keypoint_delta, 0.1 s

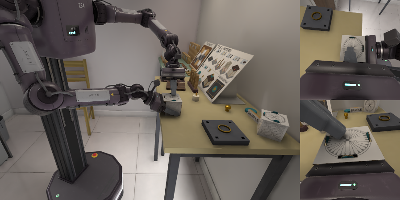R 133 380 662, 91 42 3, 4 0 -100, 77. L 123 300 678, 2 75 -67, -100 0 -3, 0. Base. Camera 1299, 2 45 89, 100 -3 0

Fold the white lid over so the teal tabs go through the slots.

R501500500499502495499502504 L500504501495500499504500499 B500500500
